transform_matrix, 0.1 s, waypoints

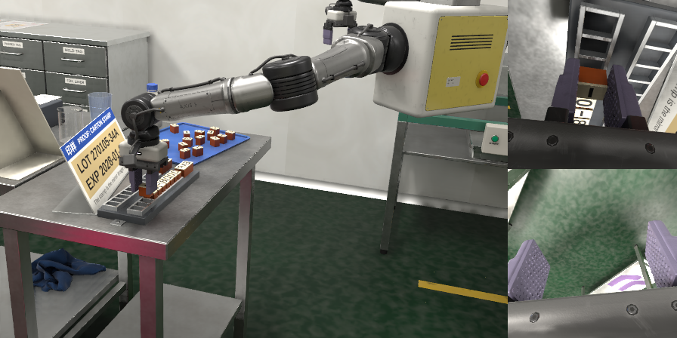R 561 -108 301, 0 0 -100, 0 -100 0, 94. L 84 809 70, 0 0 -100, 74 68 0, 26. Base. Camera -1077 1242 572, 80 -50 -35, -51 -86 5
right matrix: 1.000 0.000 0.000 0.561 0.000 -1.000 0.000 -0.108 0.000 0.000 -1.000 0.301; gripper: 0.094
left matrix: -0.676 0.737 0.000 0.084 0.737 0.676 0.002 0.809 0.001 0.001 -1.000 0.070; gripper: 0.026
base: 0.000 0.000 0.000

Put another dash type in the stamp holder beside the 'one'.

left matrix: -0.676 0.737 0.001 0.084 0.737 0.676 0.003 0.808 0.001 0.003 -1.000 0.055; gripper: 0.023
base: 0.000 0.000 -0.001
